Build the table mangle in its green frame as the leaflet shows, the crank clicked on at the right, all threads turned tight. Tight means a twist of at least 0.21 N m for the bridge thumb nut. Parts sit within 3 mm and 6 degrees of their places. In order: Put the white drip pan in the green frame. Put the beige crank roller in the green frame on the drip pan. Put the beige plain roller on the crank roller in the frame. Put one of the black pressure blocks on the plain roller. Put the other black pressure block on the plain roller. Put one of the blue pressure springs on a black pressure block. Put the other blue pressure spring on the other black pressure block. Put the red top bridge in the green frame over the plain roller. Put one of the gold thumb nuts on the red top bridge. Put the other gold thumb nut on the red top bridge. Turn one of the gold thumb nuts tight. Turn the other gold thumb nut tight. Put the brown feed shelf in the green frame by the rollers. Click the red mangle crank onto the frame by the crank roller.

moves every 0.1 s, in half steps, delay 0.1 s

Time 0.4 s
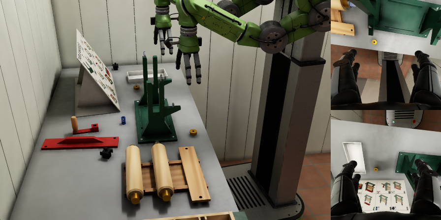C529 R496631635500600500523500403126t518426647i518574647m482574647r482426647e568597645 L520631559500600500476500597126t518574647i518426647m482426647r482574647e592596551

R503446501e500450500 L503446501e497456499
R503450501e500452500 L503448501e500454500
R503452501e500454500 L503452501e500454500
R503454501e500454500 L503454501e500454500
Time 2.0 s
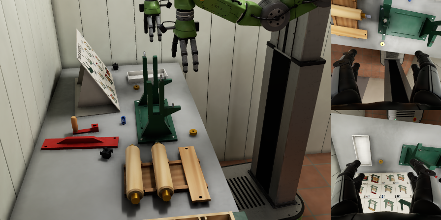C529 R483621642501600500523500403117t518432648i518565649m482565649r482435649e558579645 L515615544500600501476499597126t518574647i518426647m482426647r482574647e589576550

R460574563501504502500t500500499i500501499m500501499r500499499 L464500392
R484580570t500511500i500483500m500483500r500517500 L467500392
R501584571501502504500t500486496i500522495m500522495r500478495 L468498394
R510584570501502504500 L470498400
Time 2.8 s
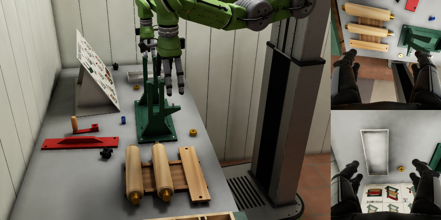C529 R477656670501600500520500402121t518431646i518568647m482568647r482432647e552591651 L502616505501600501476499597126t518574647i518426647m482426647r482574647e570571537

R520570549501502502500 L503496501
R516552535
R511528517501502502500
R505508504
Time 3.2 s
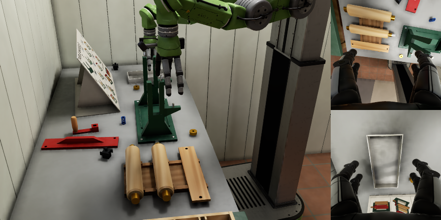C529 R480670679500600500519500402122t518431646i518569647m482569647r482432647e552595654 L501615504500600500476500597126t518574647i518426647m482426647r482574647e569571536

hold
hold
hold
hold
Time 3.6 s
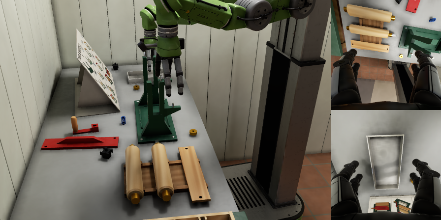C529 R481670679500600500518500402122t518431646i518569647m482569647r482432647e553595654 L501616504500600500476500597126t518574647i518426647m482426647r482574647e569571536

R503498501
L504498502
R503498501
hold
hold
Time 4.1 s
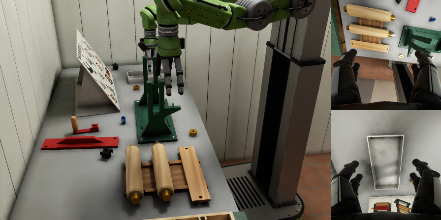C529 R481670679500600500518500402122t518431646i518569647m482569647r482432647e553595654 L502615505500600500476500597126t518574647i518426647m482426647r482574647e570571536

R483516497
R464536493
R458550492
R467556493
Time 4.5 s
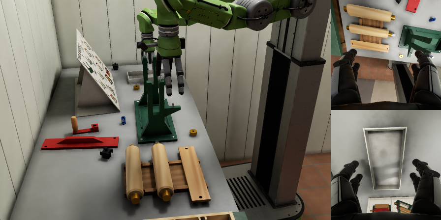C529 R475677678501600500518500402122t518431646i518569647m482569647r482432647e546595655 L502615505500600500476500597126t518574647i518426647m482426647r482574647e569571536

R482548495
R496534498 L504498499
R503516501
R504504499
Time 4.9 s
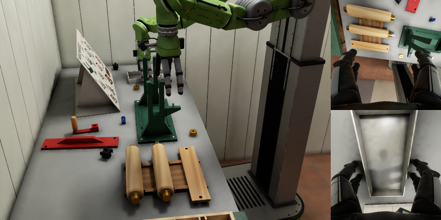C529 R472685677501600500518500402122t518431646i518569647m482569647r482432647e542596656 L501615505500600500476500597126t518574647i518426647m482426647r482574647e570571536

hold
hold
hold
hold
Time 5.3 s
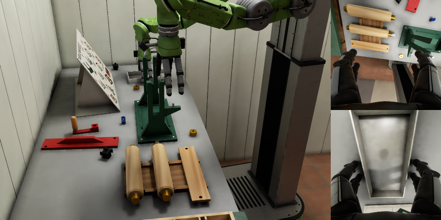C529 R472685677500600500518500402122t518431646i518569647m482569647r482432647e542596656 L502615505500600500476500597126t518574647i518426647m482426647r482574647e570571536

Rt500508501i500495500m500495500r500505500
R503498501t500514501i500490500m500490500r500510500
Rt500512500i500489500m500489500r500511500
Rt500502500i500499500m500499500r500501500
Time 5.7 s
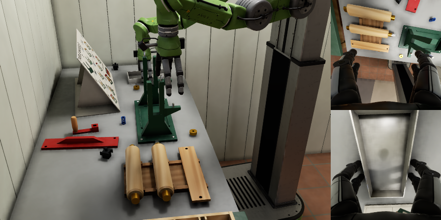C529 R472685677500600500518500402101t518443647i518560647m482560647r482441647e542596656 L502615505500600500476500597126t518574647i518426647m482426647r482574647e570571536

Rt500502501i500491502m500491502r500509502
Rt500511501i500479501m500479501r500521501
Rt500519501i500470500m500470500r500530500
Rt500517500
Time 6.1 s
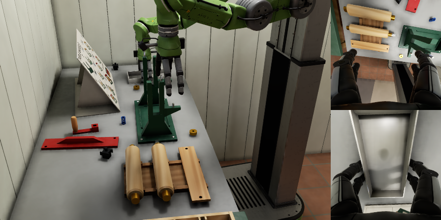C529 R472685677500600500518500402095t518444648i518555648m482555648r482444648e542596656 L502615505500600500476500597126t518574647i518426647m482426647r482574647e570571536

R502482499500498500500
R502456496
R504426485500490500500
R506402465500478500500
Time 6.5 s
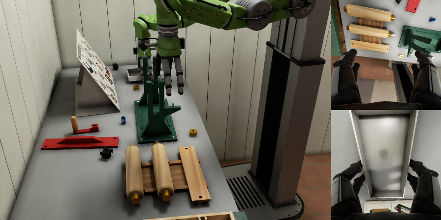C529 R472679677500600500520500402094t518445648i518555648m482555648r482445648e543595656 L501615505500600500476500597126t518574647i518426647m482426647r482574647e570571536

R507390450500468500500
R507386442500464500500
R509388441499464498500
R507388442499462498500
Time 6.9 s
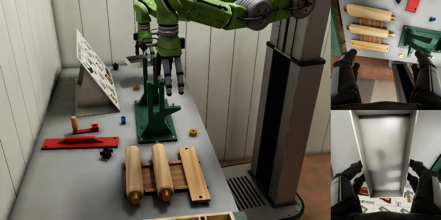C529 R474656666499600501542501409094t518445648i518555648m482555648r482445648e550592652 L502615504500600500476500597126t518574647i518426647m482426647r482574647e570571536

R505388442499462498500
R502388441499462498500
R501390437499464498500
R500394431501464497500
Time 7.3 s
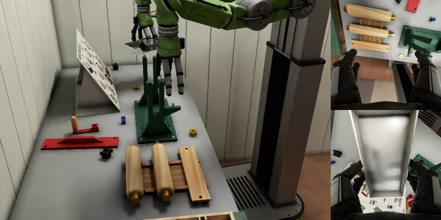C529 R474633654498600500565501424094t518445648i518555648m482555648r482445648e551585648 L502615505500600500476500597126t518574647i518426647m482426647r482574647e570571536

R503408417501462497500
R509432401499460498500
R514458387499460498500
R519480380499462498500
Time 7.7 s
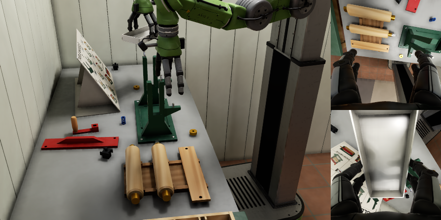C529 R475616635499600501583501445094t518445648i518555648m482555648r482445648e550575644 L502615504500600500476500597126t518574647i518426647m482426647r482574647e570571536

R525492378499462498500
R529498378499462498500
R528498379497462499500
R525500378497464499500
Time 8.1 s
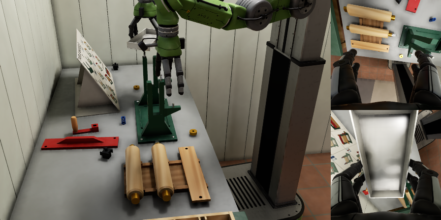C529 R480615609500600501595500470094t518445648i518555648m482555648r482445648e550573637 L502615504500600500476500597126t518574647i518426647m482426647r482574647e570571536

R522500377497464499500
R519500377498464501500e479490447
R517506381498464501500e481490446
R518518385497466499500
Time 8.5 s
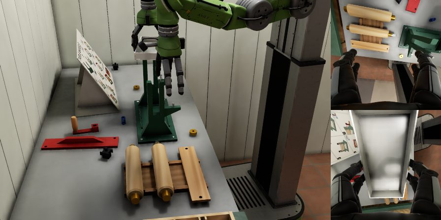C529 R485615583500600501600500496094t518445648i518555648m482555648r482445648e547572627 L502615504500600500476500597126t518574647i518426647m482426647r482574647e570571536

R514548412497474499500
R507586457497486502500
R503614491
R501624504
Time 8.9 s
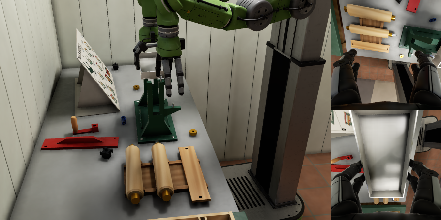C529 R487632567501600501599499512094t518445648i518555648m482555648r482445648e544578618 L502616504500600500476500597126t518574647i518426647m482426647r482574647e570571536

R500624507
R501626504
R501624502
R501622502
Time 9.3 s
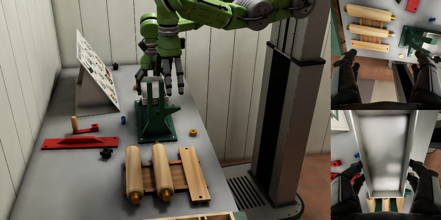C529 R487659568501600501599499512094t518445648i518555648m482555648r482445648e544588618 L502615504500600500476500597126t518574647i518426647m482426647r482574647e570571536

R499610503
R501586504
R501552504
R501522504
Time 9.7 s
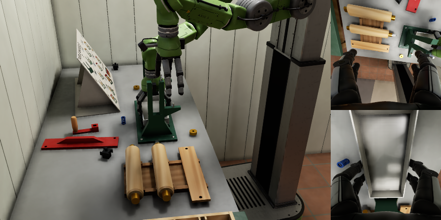C529 R487677568501600501599499512094t518445648i518555648m482555648r482445648e542591617 L502616504500600500476500597126t518574647i518426647m482426647r482574647e570571536

hold
hold
hold
hold
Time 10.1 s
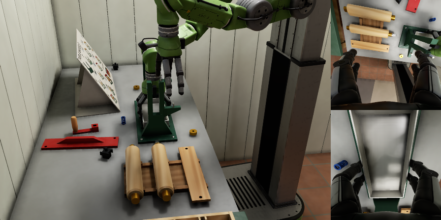C529 R487678568500600500599500512094t518445648i518555648m482555648r482445648e542592617 L502615504500600500476500597126t518574647i518426647m482426647r482574647e570571536

hold
R499500503
hold
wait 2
R502506503
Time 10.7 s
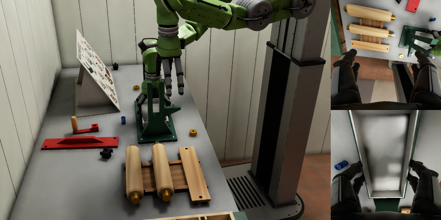C529 R487679568500600500599500512094t518445648i518555648m482555648r482445648e542592617 L502615504500600500476500597126t518574647i518426647m482426647r482574647e570571536

R502514503500502500500
R501516502
R500514500
hold
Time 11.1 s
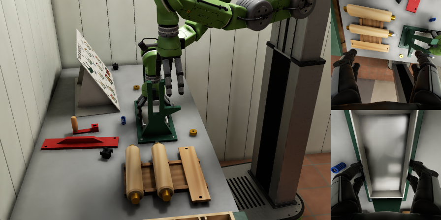C529 R487682568500600500599500511094t518445648i518555648m482555648r482445648e541592616 L502615504500600500476500597126t518574647i518426647m482426647r482574647e570571536

R504502502
hold
hold
R501498502
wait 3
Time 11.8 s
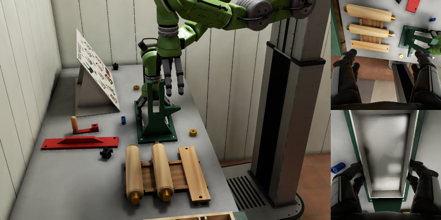C529 R487682568500600500599500511094t518445647i518555648m482555648r482445648e541592616 L502615504500600500476500597126t518574647i518426647m482426647r482574647e570571536

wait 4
Rt500511501i500482501m500482501r500519501 L500518486500484500500t500497500i500504500m500504500r500496500
Rt500503501i500495501m500495501r500505501 L498538468500464500500t500491500i500509500m500509500r500491500e490516485
Rt500499500i500501500m500501500r500499500e497498499 L493560449500444500500t500488500i500512500m500512500r500488500e486524478
Rt500499500i500501500m500501500r500499500 L492574438498430501500t500490500i500511500m500511500r500489500
